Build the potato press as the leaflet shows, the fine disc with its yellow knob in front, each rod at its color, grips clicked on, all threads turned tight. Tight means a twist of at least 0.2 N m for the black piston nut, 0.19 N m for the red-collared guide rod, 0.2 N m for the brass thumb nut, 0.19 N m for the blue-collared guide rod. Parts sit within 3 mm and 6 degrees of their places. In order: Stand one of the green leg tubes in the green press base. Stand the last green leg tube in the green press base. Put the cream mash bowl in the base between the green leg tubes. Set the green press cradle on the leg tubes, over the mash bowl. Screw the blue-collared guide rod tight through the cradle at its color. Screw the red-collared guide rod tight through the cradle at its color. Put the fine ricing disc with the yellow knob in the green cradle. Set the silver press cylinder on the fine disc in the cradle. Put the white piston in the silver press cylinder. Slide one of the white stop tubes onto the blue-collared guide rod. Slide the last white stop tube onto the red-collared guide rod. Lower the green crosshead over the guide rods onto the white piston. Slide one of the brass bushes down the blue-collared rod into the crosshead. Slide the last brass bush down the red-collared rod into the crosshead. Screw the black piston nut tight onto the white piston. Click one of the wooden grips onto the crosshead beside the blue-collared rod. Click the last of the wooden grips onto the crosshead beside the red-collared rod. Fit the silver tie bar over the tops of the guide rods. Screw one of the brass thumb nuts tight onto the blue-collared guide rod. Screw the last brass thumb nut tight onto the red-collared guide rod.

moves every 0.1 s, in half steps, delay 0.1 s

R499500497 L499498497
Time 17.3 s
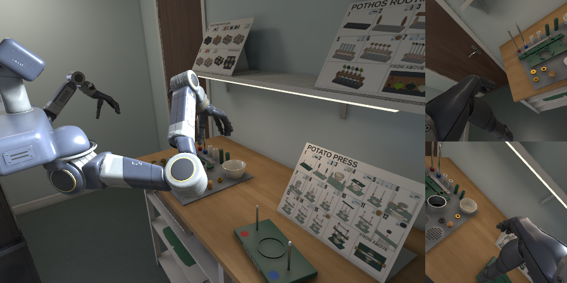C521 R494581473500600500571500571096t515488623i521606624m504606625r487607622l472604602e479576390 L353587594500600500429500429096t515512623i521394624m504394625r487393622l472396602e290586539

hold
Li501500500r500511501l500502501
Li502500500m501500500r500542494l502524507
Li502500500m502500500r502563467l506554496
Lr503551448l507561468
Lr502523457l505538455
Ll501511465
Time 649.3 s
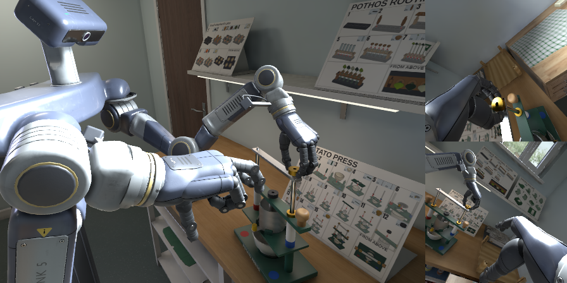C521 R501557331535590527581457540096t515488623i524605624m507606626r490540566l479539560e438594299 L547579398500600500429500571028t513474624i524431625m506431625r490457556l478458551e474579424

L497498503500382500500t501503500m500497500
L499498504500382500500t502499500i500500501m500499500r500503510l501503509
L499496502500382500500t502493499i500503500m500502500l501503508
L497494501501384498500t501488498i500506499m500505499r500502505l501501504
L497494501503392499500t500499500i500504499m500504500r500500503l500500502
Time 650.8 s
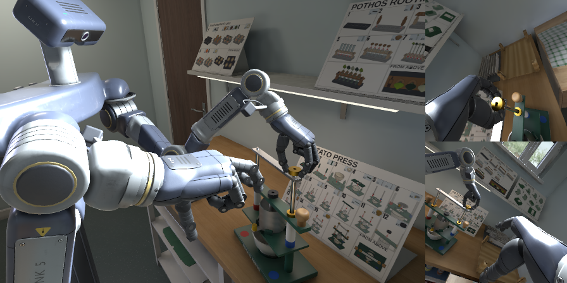C521 R501557331535590527581457540096t515488623i524605624m507606626r490540566l479539560e438594299 L547579398500600501430499571025t516472624i524432625m506432624r490460559l479460554e474578423

L499500502497610501500
L497498501497574501500t500494499i500503500m500501500r500500499l500500499
L496498501500490500500t500499500i500501500m500501500r500501501l500501501e494504492
L496498501500422500500t500501500i500499500m500499500e462546460
L494498500500394500500t500503500i500498500m500497500r500500501
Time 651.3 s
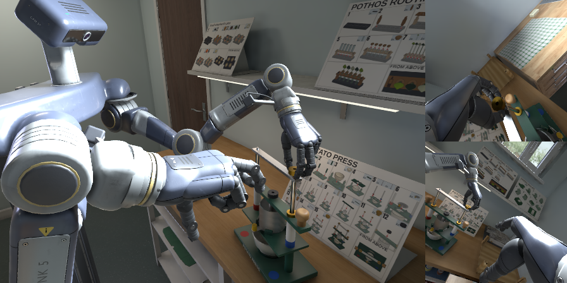C521 R501557332534590527581457540096t515488623i524605624m507606626r490540566l479539560e438594299 L547579398500600501449499586026t515473624i524431625m506432625r490460559l478460553e477574426

L494498500500384500500t501503500i500496500m500495500
L496498501500382500500
L497498501500382500500t499498500i500504500m500504501r500500507l501501506
L499498502500382500500i500505500m500504501
L497496501501384498500i500505500m500504500
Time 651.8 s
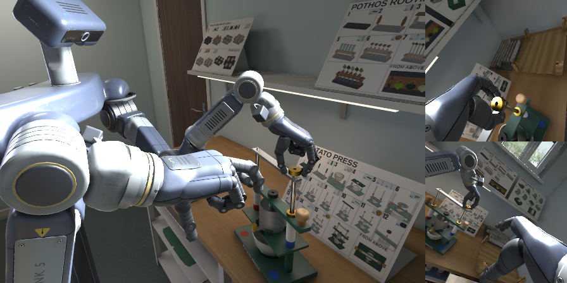C521 R501557331535590527581457540096t515488623i524605624m507606626r490540566l479539560e438594299 L546579398499600500400499505029t515475624i524430625m506430625r490460563l479461557e469581418

L497498501503388499500t500498500i499500500m500500499
L497496503503400499500t501494499i499502499m500502499r500500499l500500499
L497496503501466498500t502489498i499504499m500503499r500500497l500500497
L496500505500546500500m500504499l501500497
L496502505500592500500t501489498i500506499m500505499r500500497e487558508
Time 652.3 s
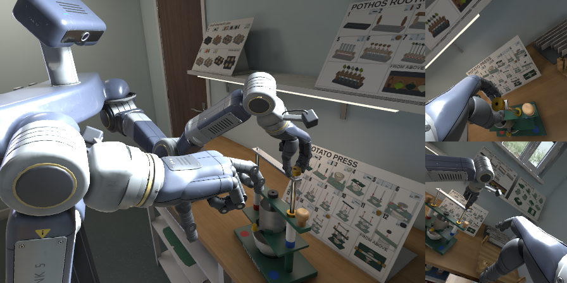C521 R501557331535590527581457540096t515488623i524605624m507606626r490540566l479539560e438594299 L546578398499600500413499450025t516472624i523432625m506432625r490460563l479461557e468574415

L498502506500608500500t499490497r500500497l501499497
L499502504500614500500i499507498
L499502504500616500500r500500497l500500498
L499502502500618500500i499506499r500500497l500500498
L499500502497618501500
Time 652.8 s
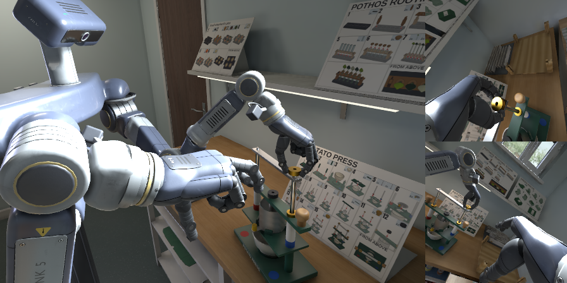C521 R501557331535590527581457540096t515488623i524605624m507606626r490540566l479539560e438594299 L547579398500600501415499552024t515472624i524433625m506433625r491460559l479461554e471580421

L499500502497616501500e544452538
L497500501498610499500r499499498l500499499
L497500501498580499500t499493498i500503499m500503499r500499499
L497500501497500501500t500498500i500501500m500501500r500500501l500500501
L496500501499426502500t500501500i500499500m500499500l500501501
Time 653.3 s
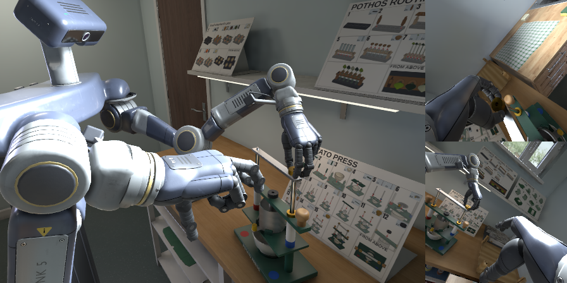C521 R501557332535590527581457540096t515488623i524605624m507606626r490540566l479539560e438594299 L547579398500600501468499595025t515473624i524433625m506433625r491459557l479460552e480571428

L495498503500394500500t500502500i499497500m500497500r500501501e453556457
L495498503500386500500t501503500i500496500m500496500
L497498503500384500500t501504500i500496500m500496500
L497498503501384498500t500497500i500504500m500504500r499500507l500501507
L497498501503384499500i500503500m500503500l500500506
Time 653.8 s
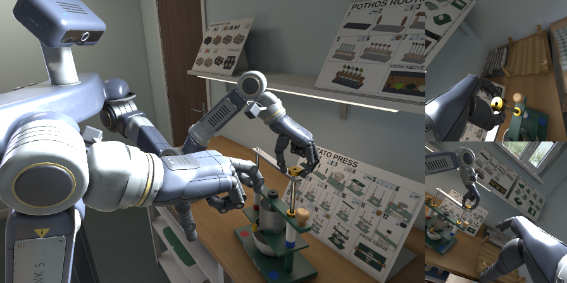C521 R501557331535590527581457540096t515488623i524605624m507606626r490540566l479539560e438594299 L546579398499600500402499518032t515476624i524429626m506429625r490461560l479461554e468581418

L498496499502384501500t500497500i500503500l500500505
L497496501500390500500t500499500r500499502
L497496501503398499500t501494499i499503499m500502499r500499499l501500499
L497498503503458499500t501490498i499505499m500505499r500500497l501500497
L496500505500540500500i499506498m500505498r500500497
